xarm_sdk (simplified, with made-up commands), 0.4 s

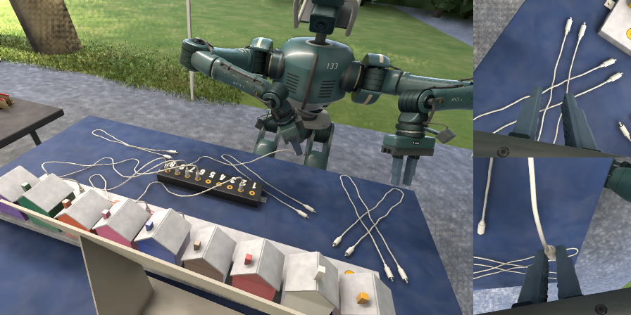R 371 12 132, -11 50 -86, -97 -23 -1, 11. L 466 290 171, 41 15 -90, 35 -94 0, 24. Base. Camera 1067 -26 597, -77 -19 -62, -29 96 7
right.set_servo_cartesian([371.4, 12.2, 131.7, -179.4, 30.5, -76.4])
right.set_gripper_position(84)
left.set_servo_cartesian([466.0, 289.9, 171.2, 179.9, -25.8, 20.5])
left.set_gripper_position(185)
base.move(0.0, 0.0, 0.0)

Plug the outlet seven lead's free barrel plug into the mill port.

right.set_servo_cartesian([440.8, -16.0, 174.9, -180.1, 14.1, -68.1])
right.set_gripper_position(0)
left.set_servo_cartesian([466.1, 290.0, 171.0, 179.9, -25.8, 20.5])
base.move(0.1, -0.1, 0.0)
